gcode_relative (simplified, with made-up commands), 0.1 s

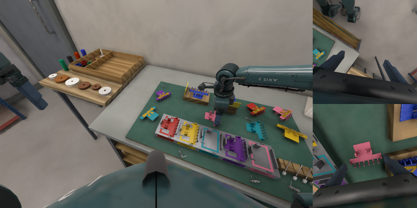R 463 -288 881, -6 -17 -98, 93 -37 1, 103. L 309 342 1105, 0 0 -100, 0 100 0, 110. Base. Head 0 46. Camera 110 0 1310, 70 0 -72, 0 -100 0

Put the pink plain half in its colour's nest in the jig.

T1 G91 G1 X0.8 Y0.0 Z-4.5
